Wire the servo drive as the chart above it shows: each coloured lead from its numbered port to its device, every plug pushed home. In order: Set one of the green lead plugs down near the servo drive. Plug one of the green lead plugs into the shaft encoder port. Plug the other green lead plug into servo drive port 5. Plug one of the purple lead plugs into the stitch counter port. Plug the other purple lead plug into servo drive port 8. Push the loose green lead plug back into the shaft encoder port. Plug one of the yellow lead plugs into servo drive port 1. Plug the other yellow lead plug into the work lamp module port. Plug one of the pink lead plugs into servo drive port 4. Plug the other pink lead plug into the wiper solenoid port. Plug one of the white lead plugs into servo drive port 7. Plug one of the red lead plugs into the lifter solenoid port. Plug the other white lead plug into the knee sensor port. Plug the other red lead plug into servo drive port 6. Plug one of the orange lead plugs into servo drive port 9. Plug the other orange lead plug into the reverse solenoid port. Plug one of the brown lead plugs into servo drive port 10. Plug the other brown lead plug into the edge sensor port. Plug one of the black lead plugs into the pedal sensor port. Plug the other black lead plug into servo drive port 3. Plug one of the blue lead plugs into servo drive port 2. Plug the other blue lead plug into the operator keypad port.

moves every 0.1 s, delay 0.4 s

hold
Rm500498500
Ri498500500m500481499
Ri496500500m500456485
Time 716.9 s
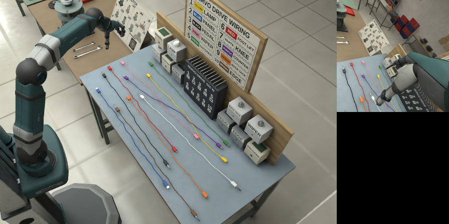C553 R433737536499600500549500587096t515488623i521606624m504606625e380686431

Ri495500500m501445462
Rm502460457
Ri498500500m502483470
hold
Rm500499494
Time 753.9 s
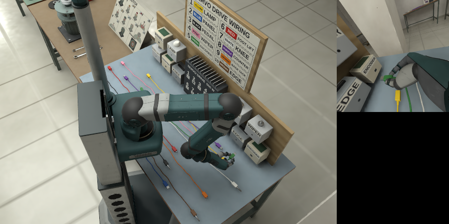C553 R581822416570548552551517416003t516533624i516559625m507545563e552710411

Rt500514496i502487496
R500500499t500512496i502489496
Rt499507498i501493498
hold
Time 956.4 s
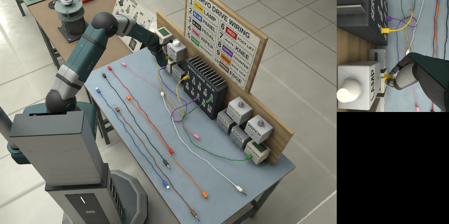C553 R497790562524556580506581441003t515535624i516559625m507545563e438679487

Rt502506498i501493498
Rt502508497i501491497
R501500501t502509497i501489497
Rt503511497i502488496m500500499
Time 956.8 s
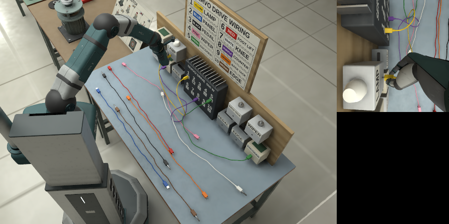C553 R498790563524556579506581441002t514535624i516559625m507545563e439680487

R501500501t503512496i502486495
Rt504516494i503483493
Rt505523491i505476489
Rt505524490i505475488
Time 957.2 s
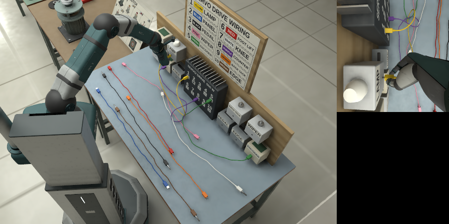C553 R498790563524556580506581441001t514536623i516559625m507545563e439680487

R501500501499501502500t505525489i505475488
R501499502498502503500
R502499503498502503500
R504499504498502503500
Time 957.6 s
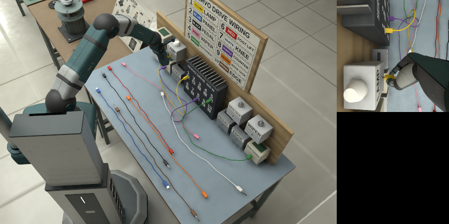C553 R498790563524556579506581441000t514536623i516558625m507545563e439680487

R505499506498503502500
R506499506499503502500
R507499507t507523490i505474488
R509500507
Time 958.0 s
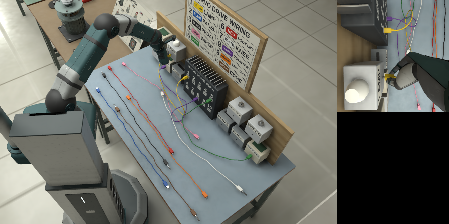C553 R499790564524559577501579439000t513537623i516559625m507545563e439682488

R510500508500500500500
R509501507
R507500506
Rt510520492
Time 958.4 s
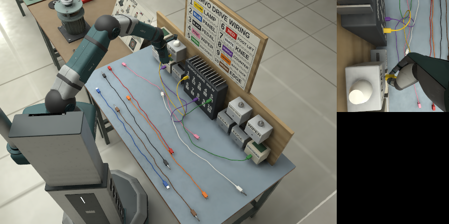C553 R500789565524561576498578438000t512539622i516559625m507545563e440683489

Rt507521491
hold
hold
R502500503t504511497i502485495
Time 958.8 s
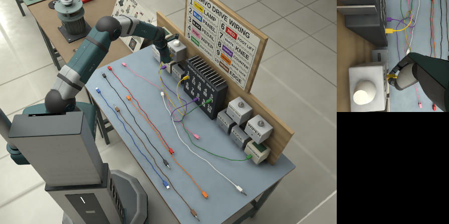C553 R501790565524562575498578437000t510540621i516560625m507545563e440684489

R499500500t501500500i500499500
R498500499t500498500i500502500
R498499498t500496500i500504500
R495495492t502492501i500506500m500500502
R492489484500501500500t504491501i500505499m500497504
R489484477t504492502i500502500m500500505
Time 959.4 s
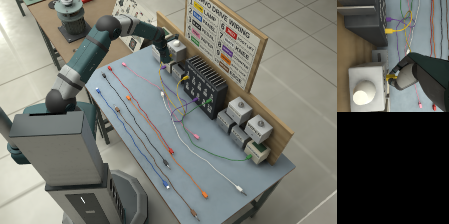C553 R501789565524561575498578437001t510538622i515562626m507545563e440683489

R485482474500500499500m500499507
R477482474500496498500m500500506
R467484476501491496500t501499501m500500505
R452491487501485495500
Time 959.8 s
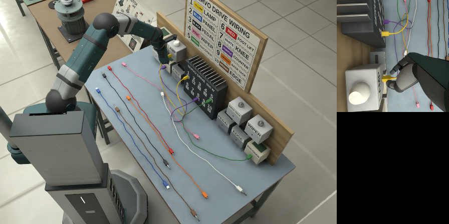C553 R497784557525561575498578438013t514528624i515568626m507544567e437676485

R441499498501481494500m499500502
R437505498501479494500
R437508492501479494500
R438510484502480494500
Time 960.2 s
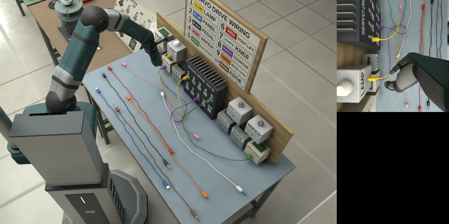C553 R483779550518558579510579440014t514526625i515568626m507544573e429663477

R439512480502480493500
R439513480502479493500
R438513482503479493500
R437514484503478493500
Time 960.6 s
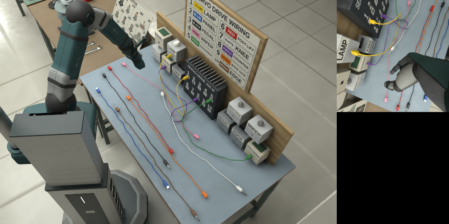C553 R456782546499555583535578448014t515526625i516567626m506543574e419657475

R437514486503476493500
R437514489503475493500
R437514493503474493500
R441513501504475493500
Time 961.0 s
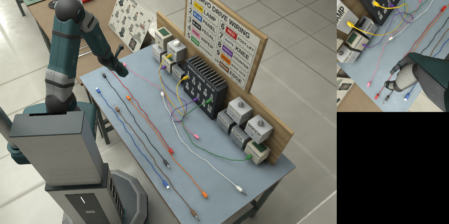C553 R426788537475553581560574470014t515526625i516567626m506543574e411656476

R448512508504477494500
R462509511503483495500
R475506512503489497500
R487503508
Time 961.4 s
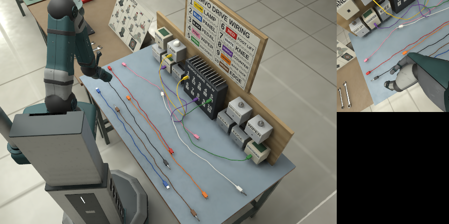C553 R403793534455553572573568495014t515526625i516567626m506543574e402660484

hold
hold
hold
hold
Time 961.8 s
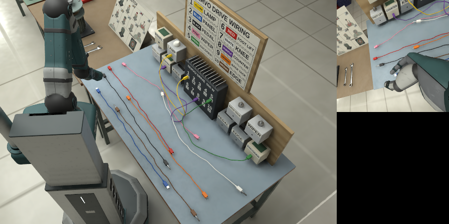C553 R392796538446553565576564511014t515526625i516567626m506543574e396664489

hold
B503500497
B513500488
B526499476
B539499465
R501501503 B550498457
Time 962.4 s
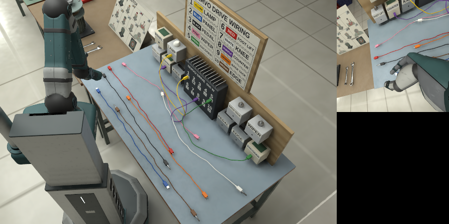C553 R392796538446553565576564511014t515526625i516567626m506543574e396664489

B557497449
B560497445
B561497446
B558497449
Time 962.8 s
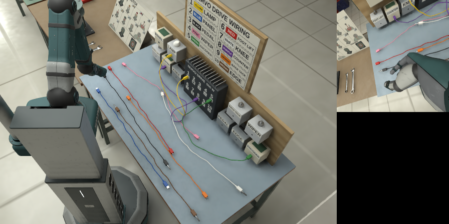C553 R403796553453553570577564503014t515526625i516567626m506543574e403664505

B552498454
B542498463
B530499473
B516499486
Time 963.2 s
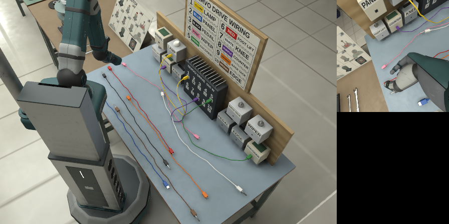C553 R424796574463553576576564492014t515526625i516567626m506543574e418664528

R498499498
hold
hold
hold
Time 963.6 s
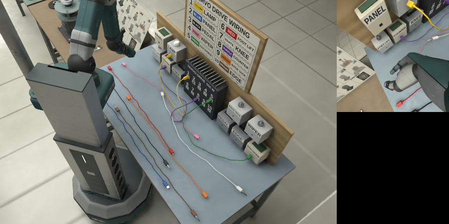C553 R440796587471553579575564484014t515526625i516567626m506543574e427664539

hold
hold
hold
R501506498501496496500
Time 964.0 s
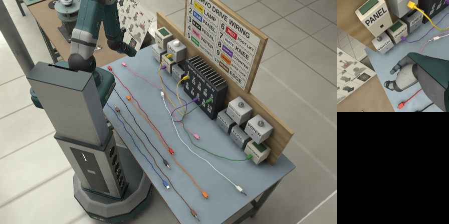C553 R440796587471553580575564484014t515526625i516567626m506543574e427664539

R502513496502492491500
R502521494503487486500
R503528493504483481500
R503534492504481476500
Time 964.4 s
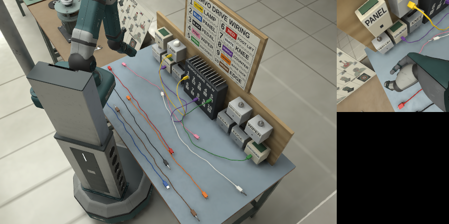C553 R440797586471553579577562486014t515526625i516567626m506543574e428665540

R501538493503480473500
R497539497503482476500
R494537502502485481500
R493529505501489487500
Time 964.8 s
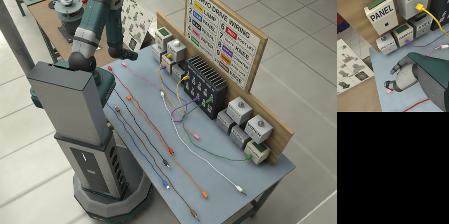C553 R441809583468559574592539509014t515526625i516567626m506543574e436682552

R495520505501493493500
R497510503501497497500
hold
hold
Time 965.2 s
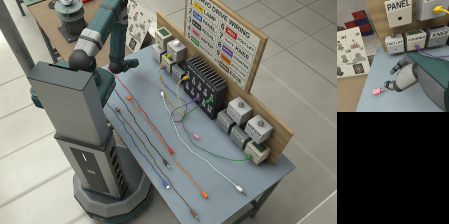C553 R439824584470566569594511531014t515526625i516567626m506543574e439705561

hold
hold
hold
hold
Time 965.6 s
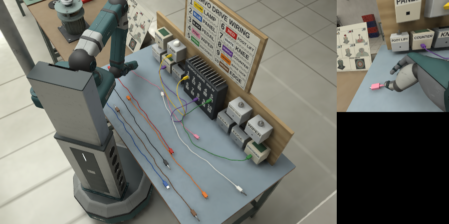C553 R438827584470566568594508534014t515526625i516567626m506543574e438708562

R496502505500498500500
R492505510500497500500
R489508514499495500500
R487509515499495500500
R487510515499495500500
R488511513499495500500
R491511509
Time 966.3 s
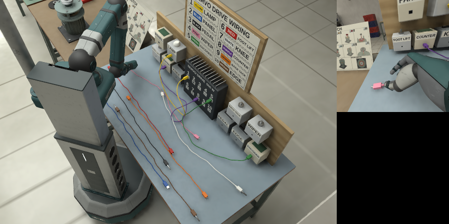C553 R435829588467567567592508538014t515526625i516567626m506543574e435709564

R495510505500498500500
R498507502
R500504501
R500502500
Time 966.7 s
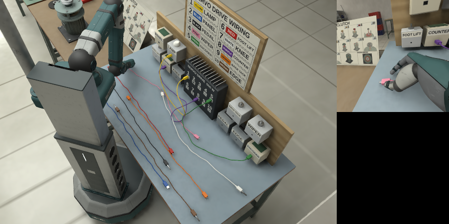C553 R430834593463568564590508543014t515526625i516567626m506543574e431712566

hold
Ri499501500
hold
Rt500506500i499495500
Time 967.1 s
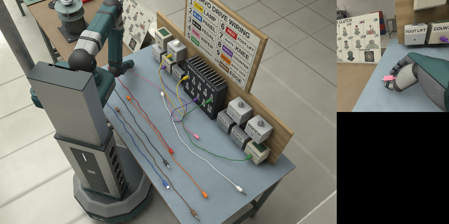C553 R430835594463567564589508544013t515526625i516567626m506543574e431714566

R499502500
Rt501506500i500494500
Rt500506499i500493499
Rt500506499i500493499
Rt500503499i500495499
Rt501509497i501490497m500500498
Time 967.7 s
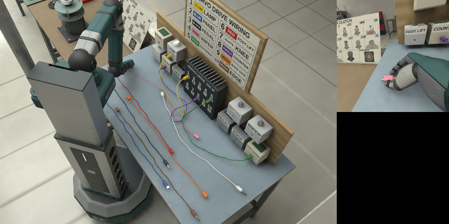C553 R430835594463567564589507544008t515531625i516564626m506543574e431714566

Rt501514495i502484494m501500497
Rt502516495i503483494
Ri502484494m500500497
Rm500500497
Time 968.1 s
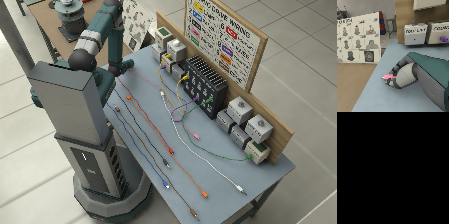C553 R430835594463567564589507544004t515534624i516561626m506543573e431714566

Rm500500497
Rm500500497
R500500499
R502490497m500500497
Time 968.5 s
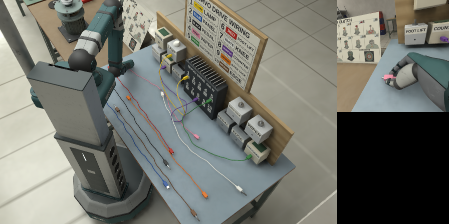C553 R429835594463567564589508544002t515534624i516560625m506544569e430714566

R504478495500501500500
R509469491500503501500t501511497i502489497m500500497
R515464485499506503500t500507498i501493498m500501498
R525464475498512505500t500508498
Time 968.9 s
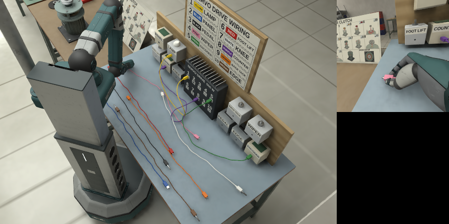C553 R429835594463568564589508544003t516534624i516560625m507544567e431713566

R535467466498517507500t500510497i502491497m500501499
R545470464498520508500t500512496i502489496
R552472467498522508500t500514496i502488496
R556476467498523507500t501515495i502486495
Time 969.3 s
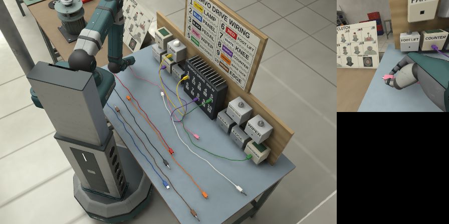C553 R435821589466567566592510537004t516534625i516560626m507544564e436697560

R558479465499523506500t501516495i502485495
R557482462499523506500
R555484458499523506500
R552485454500523505500
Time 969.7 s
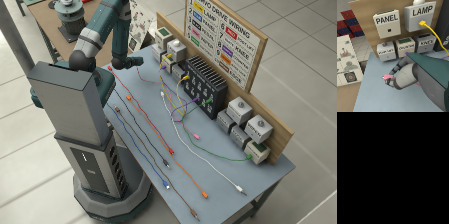C553 R455808574479566572597522507003t515534624i516560625m507545563e448681544

R549486450500523504500
R546487446500523504500i503483494
R542487442501523505500
R538487439501523505500
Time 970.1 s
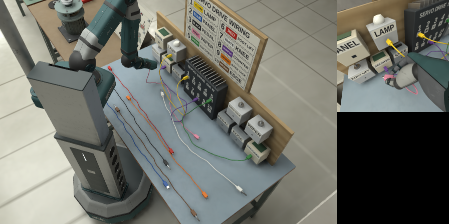C553 R481800556501566576590532471003t515535624i515560625m507545563e456670525

R534486437501523505500
R529486435502523504500
R525487433502523504500
R525496434503523506500
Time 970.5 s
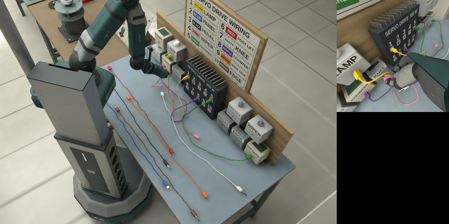C553 R497794536519565574576538447003t515534625i516560625m507545563e458663507

R527507438504523507500
R530520451505521508500
R532526467506518509500
R538522488505511508500
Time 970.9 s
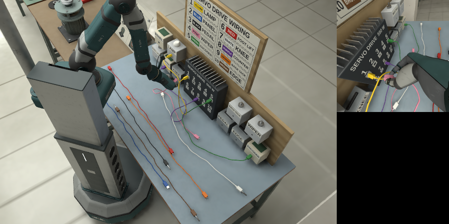C553 R509789509538565566551545427003t515534625i516560625m507545563e455658491

R541513504503504505500
R535506507501501503500
R526502504
R514499501500500500500
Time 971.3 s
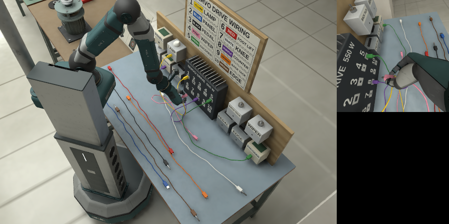C553 R525798493547565560522557421003t515534625i516560625m507545563e464665486

R504499500t501514495i502486495
Rt500509497i501491497
Rt500508498i501492498
hold
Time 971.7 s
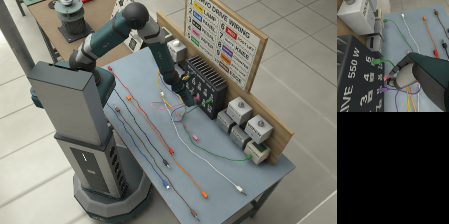C553 R536800496546565560519559421003t515534625i516560625m507545563e468669487

hold
R500500500m500500501
hold
hold
